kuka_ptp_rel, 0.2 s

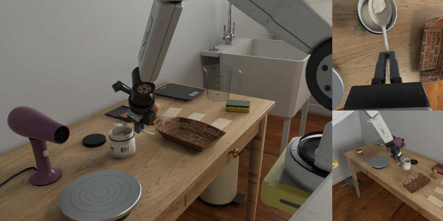R joints 18 55 94 -64 10 44, 635 -196 113, 38 -28 -88, -5 -96 28, 7. Camera 87 416 501, 55 -75 -38, -81 -58 -3

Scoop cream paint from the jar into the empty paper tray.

GRIP(4.1)
